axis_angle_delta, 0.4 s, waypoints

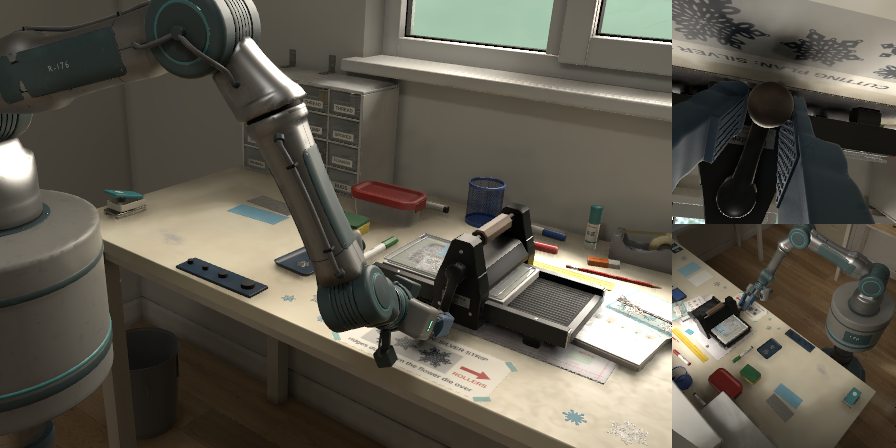R 60 -680 36, 75 -44 -49, 55 83 10, 25. Base. Camera -864 -587 558, 93 5 -38, 7 -100 4

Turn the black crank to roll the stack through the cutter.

position: 2.0 3.1 3.1; rotation: 0.78 -0.62 -0.05 53.2; gripper: 0.0
base: 0.0 0.0 0.0
